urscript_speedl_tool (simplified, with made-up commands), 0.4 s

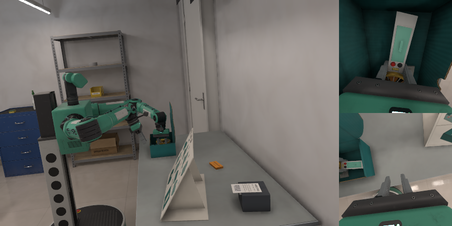R -195 486 1567, 38 93 0, 3 -1 -100, 30. L -106 619 1835, -1 100 0, -100 -1 8, 40. Base. Camera 647, -2 21 98, 100 9 0

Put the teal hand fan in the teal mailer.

right: speedl(in_tool([0.007, 0.012, -0.006, 0.00, 0.00, 0.00]), a=5)
right: rq_move(173)
left: speedl(in_tool([0.000, 0.002, 0.004, 0.01, 0.02, 0.00]), a=5)
left: rq_move(122)
set_base([0.000, 0.000, 0.000])
